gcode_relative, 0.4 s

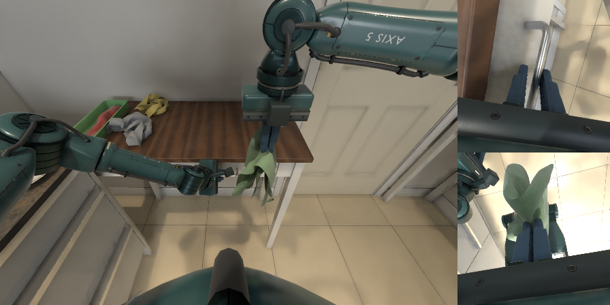R 400 -79 1044, -1 -1 -100, 0 -100 1, 2. L 558 32 773, 67 -34 -66, -70 0 -71, 18. Base. Head 0 42. Camera 113 0 1284, 74 0 -67, 0 -100 0

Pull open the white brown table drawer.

T1 G91 G1 X0.0 Y0.0 Z0.0 A0.0 B0.0 C0.0 S3.2
T2 G91 G1 X-3.1 Y-0.1 Z0.3 A0.0 B0.0 C0.0 S0.0
